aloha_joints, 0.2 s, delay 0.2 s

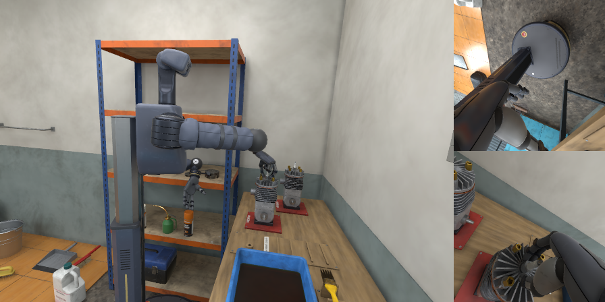R joints 85 -8 -94 72 52 -99 113, 561 102 273, 1 2 -100, 83 -56 0, 24, tips 15 28 124, 23 66 125, 6 68 125, -10 43 56, -22 42 51. L joints -38 14 9 136 54 -102 136, 199 151 119, 26 -88 -40, 57 -20 80, 96, tips 15 12 123, 21 -106 124, 4 -106 125, -13 -107 122, -28 -104 102. Torso joints 823. Base. Camera 116 -969 602, 20 96 -18, 98 -19 5
[-0.671, 0.247, 0.162, 2.380, 0.944, -1.784, 2.382, 1.00, 0.015, 0.012, 0.123, 0.021, -0.106, 0.124, 0.004, -0.106, 0.125, -0.013, -0.107, 0.122, -0.028, -0.104, 0.102, 1.486, -0.137, -1.641, 1.260, 0.913, -1.733, 1.979, 0.25, 0.015, 0.028, 0.124, 0.023, 0.066, 0.125, 0.006, 0.068, 0.125, -0.010, 0.043, 0.056, -0.022, 0.042, 0.051, 0.823, 0.000, 0.000, 0.000]

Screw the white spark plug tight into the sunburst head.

[-0.673, 0.246, 0.158, 2.368, 0.939, -1.774, 2.371, 1.00, 0.015, 0.012, 0.123, 0.021, -0.106, 0.124, 0.004, -0.106, 0.125, -0.013, -0.107, 0.122, -0.028, -0.104, 0.102, 1.469, 0.133, -1.635, 1.553, 0.843, -1.253, 1.310, 0.28, 0.015, 0.026, 0.124, 0.023, 0.067, 0.125, 0.006, 0.068, 0.125, -0.010, 0.041, 0.060, -0.022, 0.041, 0.054, 0.827, 0.000, 0.000, 0.000]
